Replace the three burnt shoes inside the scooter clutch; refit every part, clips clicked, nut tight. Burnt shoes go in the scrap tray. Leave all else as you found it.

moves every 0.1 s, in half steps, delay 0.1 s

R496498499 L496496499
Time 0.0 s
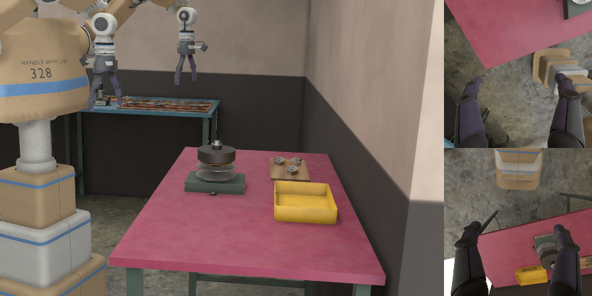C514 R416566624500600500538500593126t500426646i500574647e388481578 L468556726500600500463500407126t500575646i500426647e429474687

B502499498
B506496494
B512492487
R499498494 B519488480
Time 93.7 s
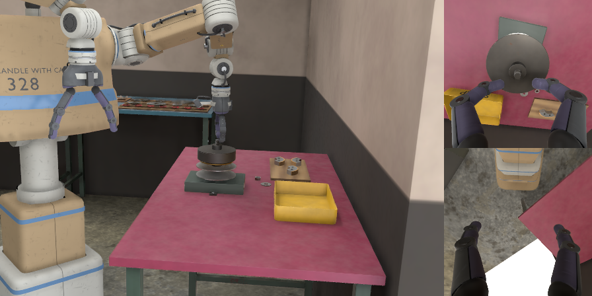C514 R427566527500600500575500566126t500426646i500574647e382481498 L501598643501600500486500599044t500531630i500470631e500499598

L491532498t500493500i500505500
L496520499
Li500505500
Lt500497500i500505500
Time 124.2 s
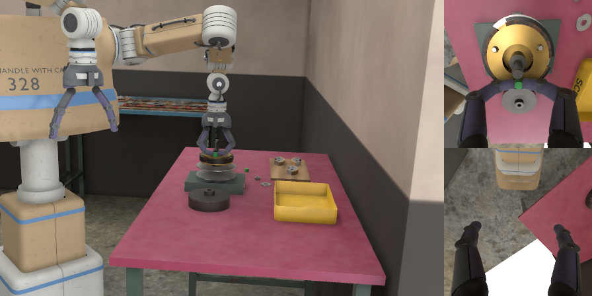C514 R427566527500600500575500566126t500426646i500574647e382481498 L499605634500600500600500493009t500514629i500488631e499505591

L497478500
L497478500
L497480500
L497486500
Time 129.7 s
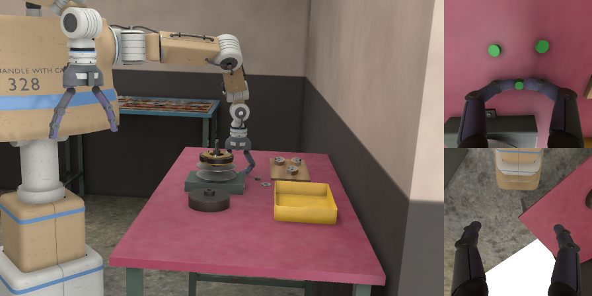C514 R427566527500600500575500566126t500426646i500574647e381481498 L519636679500600500600500493013t500517630i500487631e505525643

Lt500509501i500489499
Lt500506500i500491500
Lt500502500i500494500
Lt500499500
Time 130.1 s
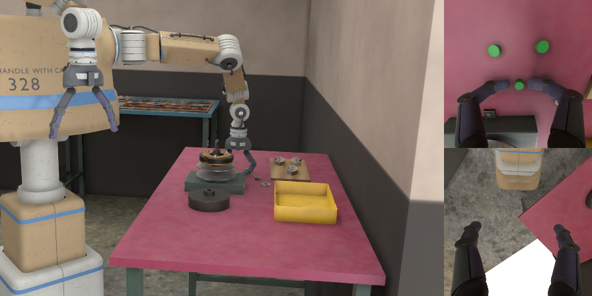C514 R427566527500600500575500566126t500426646i500574647e381481498 L519636679500600500600500493029t500524630i500478630e505525643

hold
Li500501500
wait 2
L497480500t500510501i500488503
L497464500t500514508i500480515
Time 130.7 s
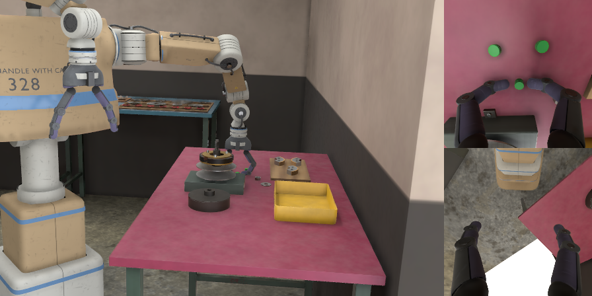C514 R427566527500600500575500566126t500426646i500574647e381481498 L519635679500600500600500493032t500525631i500476631e505525643

L498446496t500528515i500472515
L497432495t500522513i500479510
L493416489500498500500
L490406484500494500500
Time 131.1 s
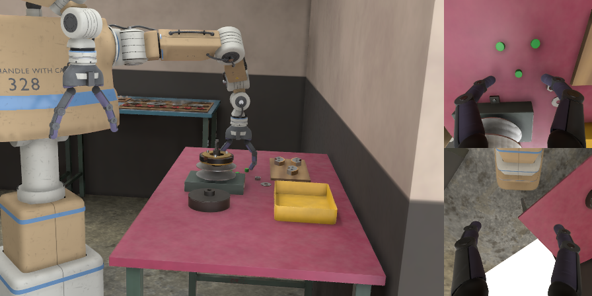C514 R427566527500600500575500566126t500426646i500574647e381481498 L519622678500600501600500493087t500552646i500449646e506517637

L486404473499492502500
L482410462499490502500
L478414448499486502500
L473422439499482502500
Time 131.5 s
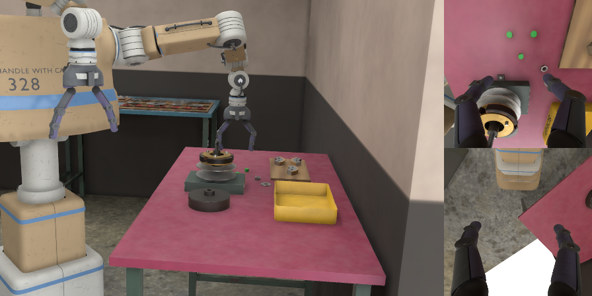C514 R427566527500600500575500566126t500426646i500574647e381481498 L515601669500600501600500502089t500553646i500448646e506505625

L469436428499480502500
L465450420499478502500
L463464413499476502500
L463478410499474502500
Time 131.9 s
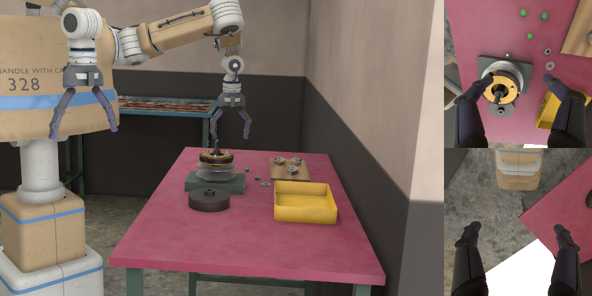C514 R427566527500600500575500566126t500426646i500574647e382481498 L510593655500600501599500516089t500553646i500448646e502496608

L463494413499476502500
L465508422499478502500
L474518443499484502500
L484524466499490502500
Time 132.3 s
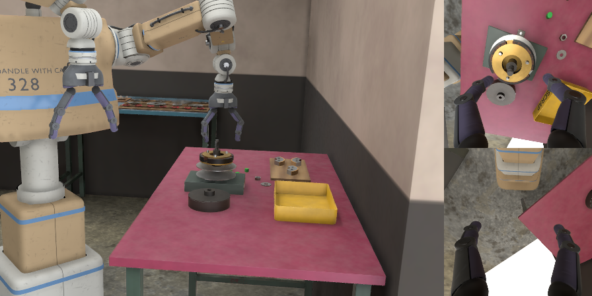C514 R427566527500600500575500566126t500426646i500574647e382481498 L503594639500600501595500532089t500553646i500448646e497496593

L491524485
L495522496498498499500
L497520500
L497520500
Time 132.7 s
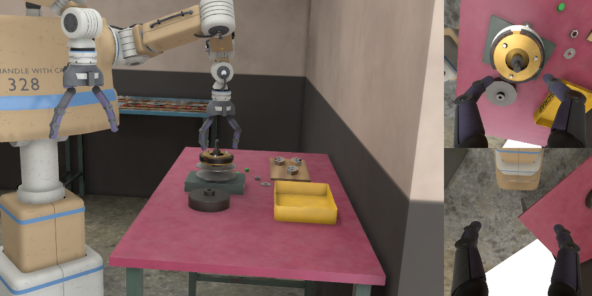C514 R427566527500600500575500566126t500426646i500574647e382481498 L503600637500600500594500534089t500553646i500448646e498500592

L496520499
L497518500
L497518500
L497518500e506514505
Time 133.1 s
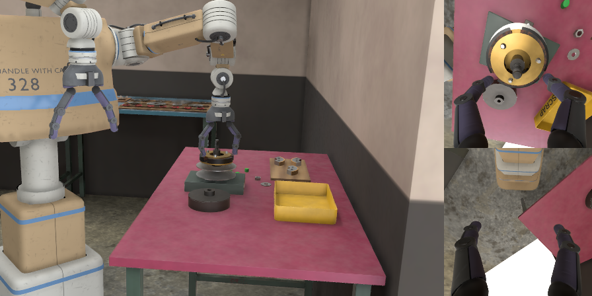C514 R427566527500600500575500566126t500426646i500574647e382481498 L503605637500600500594500534089t500553646i500448646e500504593

L497510500e503506505
hold
L496498502
Lt500492500i500506500
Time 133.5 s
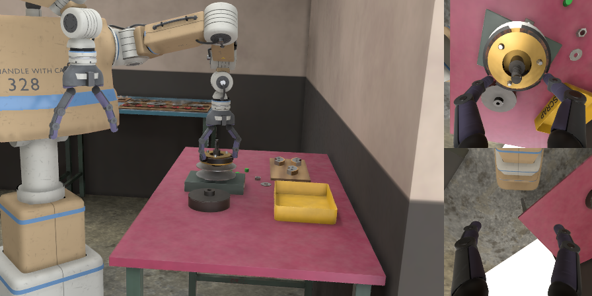C514 R427566527500600500575500566126t500426646i500574647e382481498 L503606636500600500594500534089t500553646i500448646e500504594

Li500512496
Lt500494500
Lt500496500i500501501
Lt500501500i500506502
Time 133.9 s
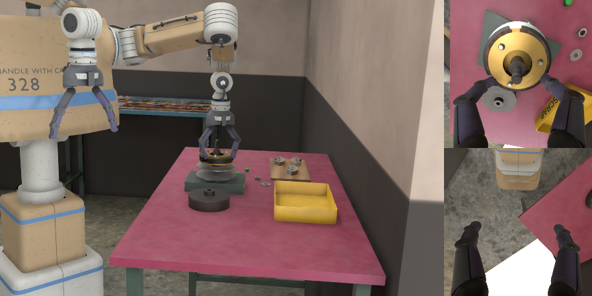C514 R427566527500600500575500566126t500426646i500574647e382481498 L503606637500600500594500534077t500547646i500454644e500504594

Lt500497500i500512501
Lt500497500i500514499
Lt500494500i500513497
hold
hold
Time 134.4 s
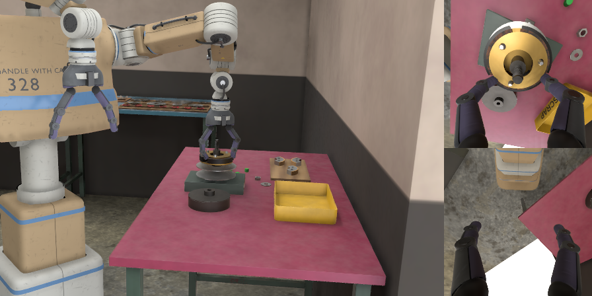C514 R427566527500600500575500566126t500426646i500574647e382481498 L503606636500600500594500534074t500547646i500457644e500504594

L497490503502500494500t500494500
L496484502503500490500
L496480502506500487500
L496478505506498487500
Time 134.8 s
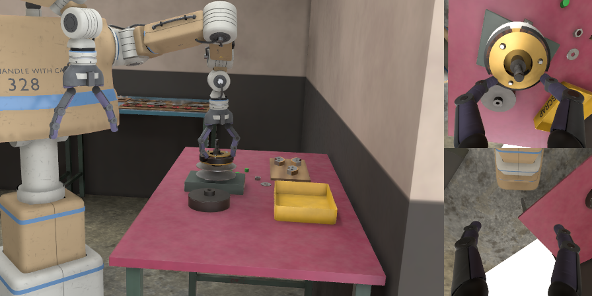C514 R427566527500600500575500566126t500426646i500574647e382481498 L502604636506600502594494534074t500547646i500457644e499503592

L501484508503490490500
L507492511499480494500t500498500i500512498
L511496512498478496500
L510498510500484497500
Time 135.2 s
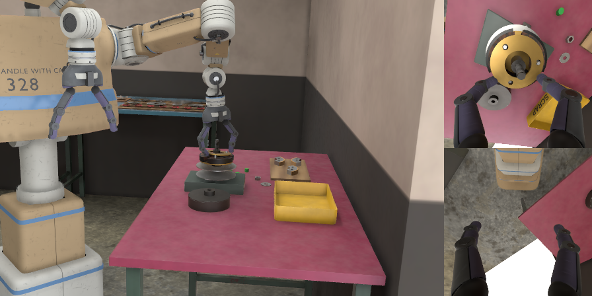C514 R427566527500600500575500566126t500426646i500574647e382481498 L503603637510599503589490544071t500542646i500455643e499502592

hold
L505498507501498498500i500515499
hold
L503496505
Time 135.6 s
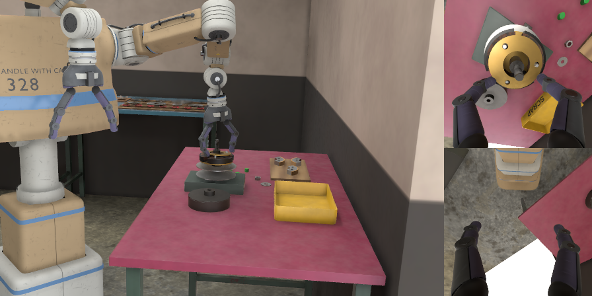C514 R427566527500600500575500566126t500426646i500574647e382481498 L503603638510599503587490548072t500542646i500454643e499502592

L497498500500500500500
hold
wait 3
L497496500500500500500
hold
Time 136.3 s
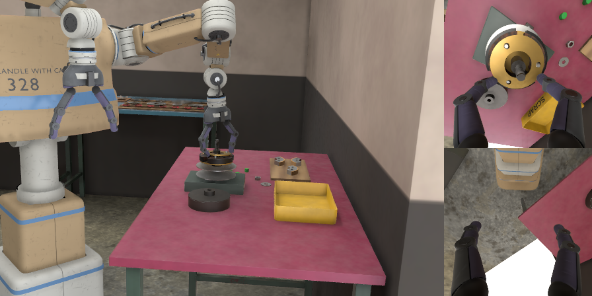C514 R427566527500600500575500566126t500426646i500574647e382481498 L503603637509600503587491548069t500542646i500456644e499502592

hold
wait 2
L502496504t500505500i500504501
L503496505501502498500t500512500i500492503
L503496505t500517500i500484503
